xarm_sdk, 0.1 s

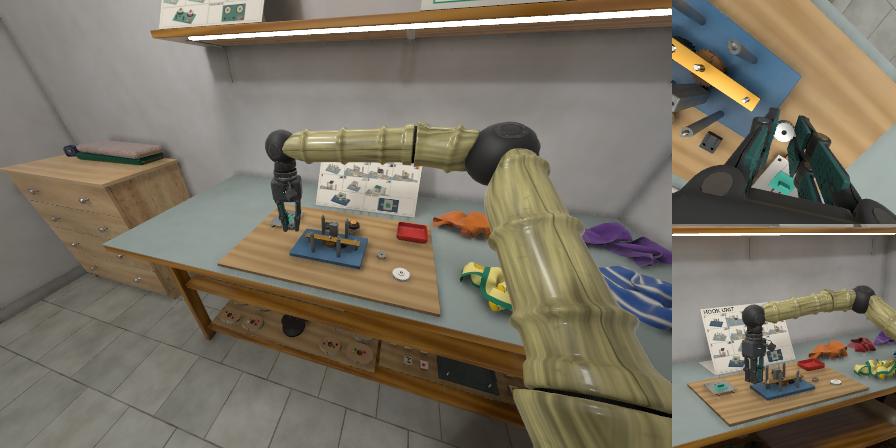R 751 55 90, 0 0 -100, 6 100 0, 23. Base. Head -7 32. Camera 139 -11 466, 84 -10 -54, -12 -99 0
arm.set_servo_cartesian([751.0, 55.2, 90.0, 179.8, -0.2, 176.4])
arm.set_gripper_position(171)
base.move(0.0, 0.0, 0.0)
head.move(-7.0, 32.4)

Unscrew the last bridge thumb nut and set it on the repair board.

arm.set_servo_cartesian([761.1, 78.0, 70.8, 179.7, 0.2, 163.9])
arm.set_gripper_position(133)
